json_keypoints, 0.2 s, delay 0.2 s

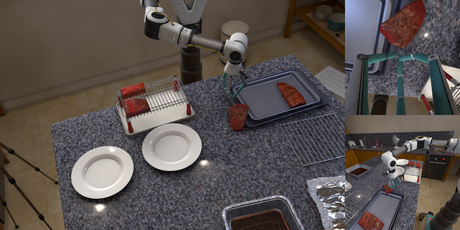R 545 81 75, 7 -11 -99, -6 -99 11, 13, tips 0 -25 197, 3 -6 186, -4 -5 187. Base. Camera 1710 -300 1258, -68 6 -73, 16 98 -7
{"arm": {"points": [536.8, 94.7, 194.2, 546.2, 97.6, 73.4, 544.2, 65.0, 77.0], "thumb": [0.0, -24.8, 197.4], "index": [2.7, -6.4, 186.2], "middle": [-4.3, -5.2, 187.2]}, "base": [0.0, 0.0, 0.000]}

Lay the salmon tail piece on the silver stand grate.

{"arm": {"points": [530.5, 118.1, 196.9, 545.7, 155.6, 72.1, 542.6, 50.2, 85.3], "thumb": [0.0, -49.7, 199.8], "index": [43.0, 24.4, 199.9], "middle": [-42.6, 24.1, 199.7]}, "base": [0.0, -0.3, 0.000]}
